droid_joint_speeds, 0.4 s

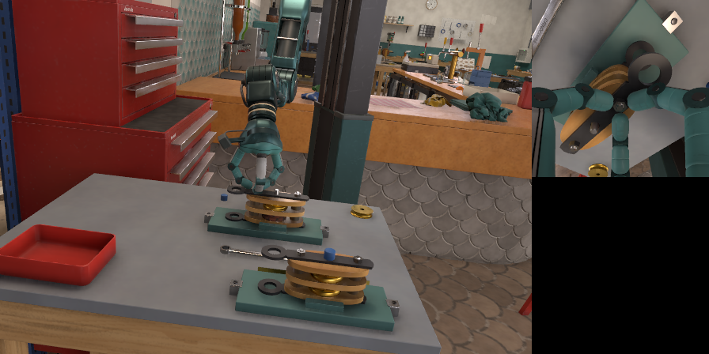R joints -62 22 84 13 -68 161, 289 444 940, 0 0 -100, -16 -99 0, 18, tips 0 -17 137, 15 9 136, -15 9 137. Torso joints 801. Base. Camera 544 1287 1277, -29 -90 -33, -96 28 10

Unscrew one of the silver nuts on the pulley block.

[-0.03, -0.02, 0.03, -0.16, 0.05, 0.25, 0.94, 0.000, 0.012, 0.000, -0.010, -0.006, 0.000, 0.010, -0.009, 0.000, 0.000, 0.000, 0.000, 0.000]
